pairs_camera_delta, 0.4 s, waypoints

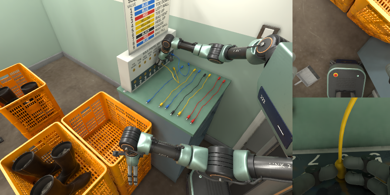R 113 -256 1286, -13 46 88, -68 60 -42, 7, tips 0 -13 130, 12 10 130, -12 12 131. L -52 312 767, 2 69 72, 7 -72 69, 126, tips 0 75 145, 12 -74 147, -12 -74 147. Base. Camera 823, -2 -69 -72

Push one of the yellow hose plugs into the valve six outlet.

R: position x=+2 y=+3 z=+0 rotation rx=-0.1 ry=-3.8 rz=-3.9 grip=+8 thumb thumb_x=+0 thumb_y=-5 thumb_z=+0 index index_x=+0 index_y=+5 index_z=+0 middle middle_x=+0 middle_y=+5 middle_z=+0 | L: position x=-2 y=+0 z=+2 rotation rx=-0.1 ry=+0.0 rz=-0.1 | base forward=+0 left=+0 turn_left=+0.0
